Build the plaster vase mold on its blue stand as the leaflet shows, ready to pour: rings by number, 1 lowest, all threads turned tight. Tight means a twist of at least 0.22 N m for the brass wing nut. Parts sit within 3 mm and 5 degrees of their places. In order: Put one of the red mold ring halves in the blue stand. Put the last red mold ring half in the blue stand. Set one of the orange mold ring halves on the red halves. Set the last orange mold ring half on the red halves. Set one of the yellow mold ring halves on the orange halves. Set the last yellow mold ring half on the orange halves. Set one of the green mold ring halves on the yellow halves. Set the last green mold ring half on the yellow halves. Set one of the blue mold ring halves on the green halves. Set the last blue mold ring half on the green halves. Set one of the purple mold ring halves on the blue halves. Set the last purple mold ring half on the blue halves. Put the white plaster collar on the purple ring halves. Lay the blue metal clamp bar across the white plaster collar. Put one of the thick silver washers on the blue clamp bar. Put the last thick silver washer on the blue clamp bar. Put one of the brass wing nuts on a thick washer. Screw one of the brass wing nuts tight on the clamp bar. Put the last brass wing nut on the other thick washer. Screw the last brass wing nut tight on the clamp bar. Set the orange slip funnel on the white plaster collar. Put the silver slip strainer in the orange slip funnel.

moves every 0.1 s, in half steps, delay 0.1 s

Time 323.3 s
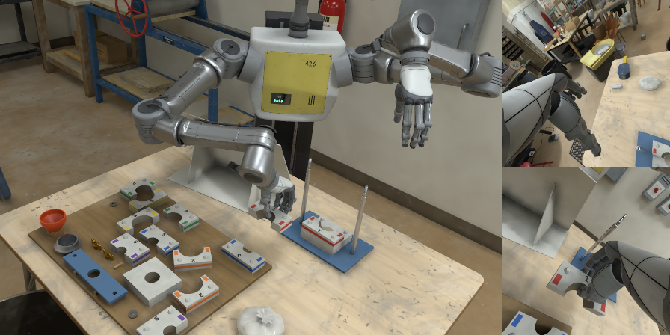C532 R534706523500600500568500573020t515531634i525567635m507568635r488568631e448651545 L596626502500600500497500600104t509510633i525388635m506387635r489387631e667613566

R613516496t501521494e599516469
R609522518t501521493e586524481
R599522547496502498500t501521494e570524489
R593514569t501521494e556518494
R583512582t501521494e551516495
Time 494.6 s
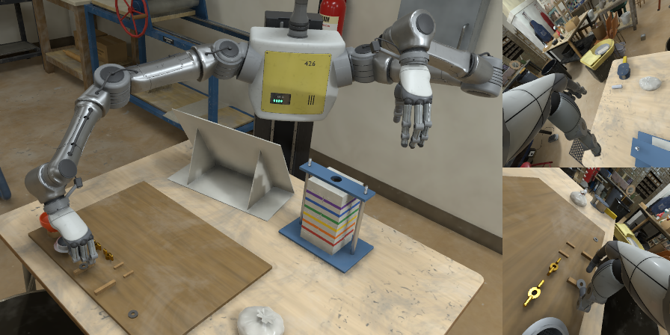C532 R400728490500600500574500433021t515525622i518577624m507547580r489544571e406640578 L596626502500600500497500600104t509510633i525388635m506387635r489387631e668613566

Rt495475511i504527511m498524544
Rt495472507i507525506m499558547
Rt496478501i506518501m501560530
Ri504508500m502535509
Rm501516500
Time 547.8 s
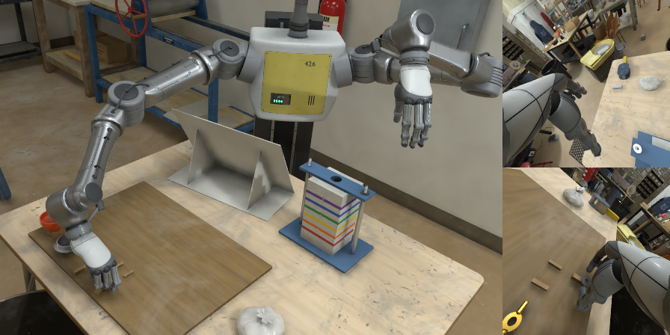C532 R419734473500600500574500433021t515525622i517577624m507547579r489544570e419647564 L596626502500600500497500600104t509510633i525388635m506387635r489387631e667613566

Rm500500501
Rr500500501
hold
R503488504
R503476504
R503474504
hold
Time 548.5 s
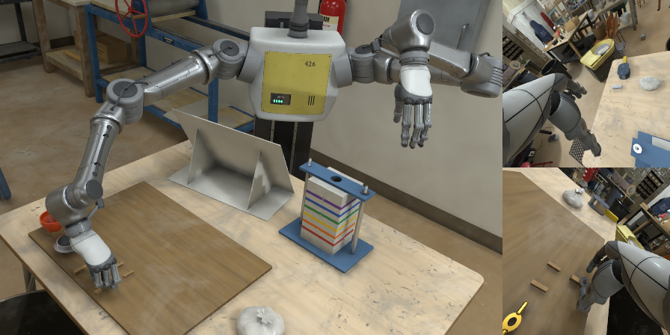C532 R419731473500600500574500433021t515525622i517577623m507547580r489543571e418644565 L596626502500600500497500600104t509510633i525388635m506387635r489387631e667613566

R503494504
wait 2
Rt500499501i500502502m500500501
Rt498494506i500509508m499501512
Rt496482512i502522512m499511534
Rt494472510i505529509m499541550
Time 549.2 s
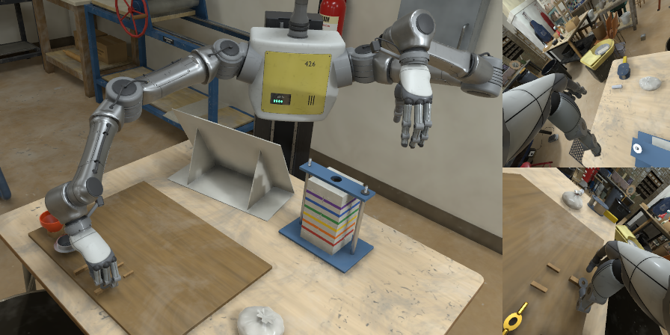C532 R419731473500600500574500433029t514521626i517584630m506547588r489543571e418644565 L596626502500600500497500600104t509510633i525388635m506387635r489387631e667613566

Rt495474504i507522502m501556540
Ri503511499m501546518
Rt499493498i504503499m501526502
Rm501513500
hold
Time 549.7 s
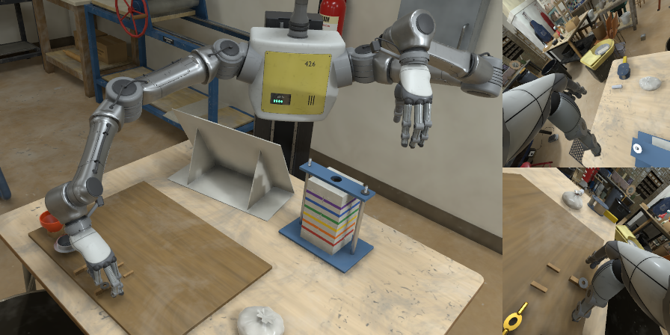C532 R419731473500600500574500433101t509491633i524609636m507607635r489543571e418644565 L596626502500600500497500600104t509510633i525388635m506387635r489387631e667613566

Rt500499500
R501488503t501506501i500500499m500494500e508494493
R501472503t502510501i500497499m500490499e503484493
R502470501t502512501i500494499m500489500
R503488499t502511500i500494499m500490500
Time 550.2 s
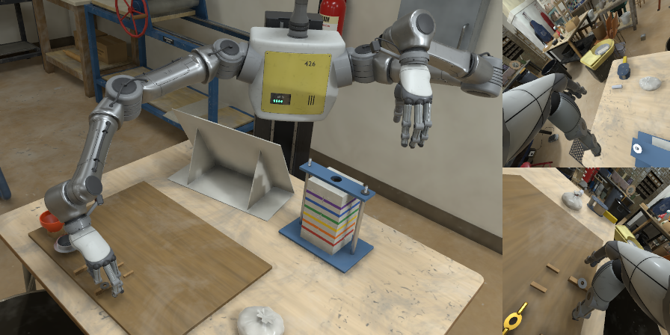C532 R419728473500600500574500433090t510498634i525605637m507604635r489543571e417641565 L596626502500600500497500600104t509510633i525388635m506387635r489387631e668613566

R501500498t502511500i500493499m500490500
Rt502511500i500492500m500489500
R502498501t502511500i500490500m500489500
Rt502510500i500490500m500489500
Rt502509500i500489500m500489500
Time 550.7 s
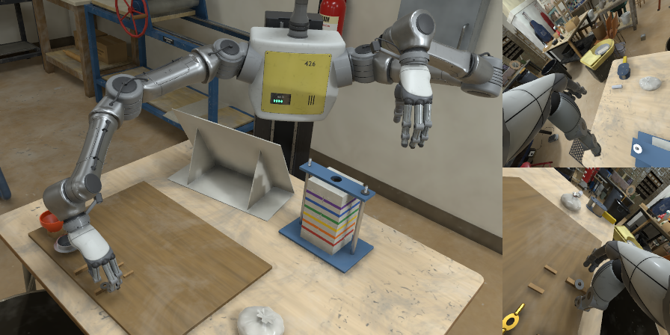C532 R419728472500600500574500433058t513515634i525592635m507587635r489543571e418642564 L596626502500600500497500600104t509510633i525388635m506387635r489387631e668613566

Rt501509500i500489500m500490500
Ri500489500m500495500
Rt500502500i500495500m500497500
Rt500502500i500496500
Rt500503499m500496499r500500499
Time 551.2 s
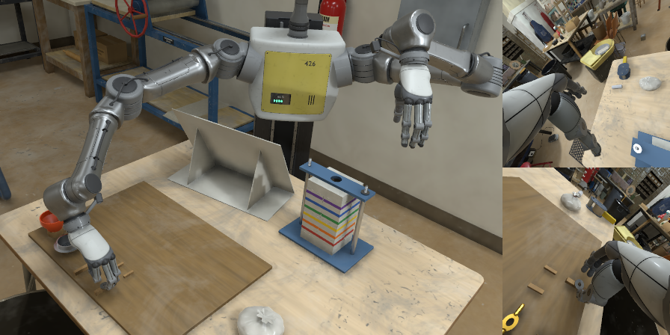C532 R419728472500600500574500433036t514525634i525577635m507576635r489543571e418642564 L596626502500600500497500600104t509510633i525388635m506387635r489387631e668613566

R501502503t500501500m500499500r501500500
R500514500t500503500i500498500m500498500r500500499
R500524500t500499501i500499500m500501501r500500501
R502526501m500501500
R503518504
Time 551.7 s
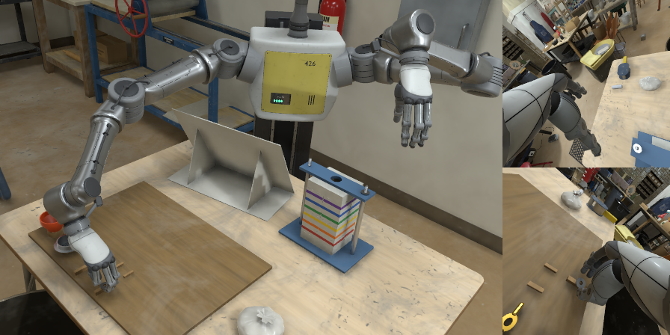C532 R419731472500600500574500433031t515527634i525575635m507574635r489543571e420646563 L596626502500600500497500600104t509510633i525388635m506387635r489387631e668613566

R503508504500500500500
hold
hold
Rt501504500i500497500m500497500
Rt501506500i500495500m500495500
